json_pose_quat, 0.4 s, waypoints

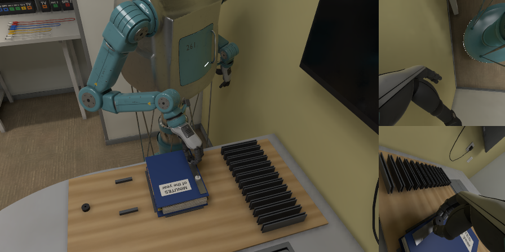R 308 -247 843, 0 0 -100, 99 -15 0, 21, tips 13 28 124, 24 64 125, 6 64 124. L 15 319 785, -80 14 -59, -60 -29 75, 96, tips 15 12 123, 21 -106 124, 4 -106 125. Base. Camera 728 -795 1592, -47 59 -66, 77 63 2
{"right": {"position": [0.308, -0.247, 0.843], "rotation": [0.000, -0.760, -0.650, 0.001], "gripper": 0.021, "thumb": [0.013, 0.028, 0.124], "index": [0.024, 0.064, 0.125], "middle": [0.006, 0.064, 0.124]}, "left": {"position": [0.015, 0.319, 0.785], "rotation": [0.218, 0.699, -0.553, -0.399], "gripper": 0.096, "thumb": [0.015, 0.012, 0.123], "index": [0.021, -0.106, 0.124], "middle": [0.004, -0.106, 0.125]}, "base": [0.000, 0.000, 0.000]}

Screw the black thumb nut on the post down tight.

{"right": {"position": [0.308, -0.246, 0.843], "rotation": [0.000, -0.404, -0.915, 0.000], "gripper": 0.023, "thumb": [0.013, 0.026, 0.124], "index": [0.024, 0.066, 0.124]}, "left": {"position": [0.015, 0.318, 0.785], "rotation": [0.217, 0.699, -0.553, -0.398]}}
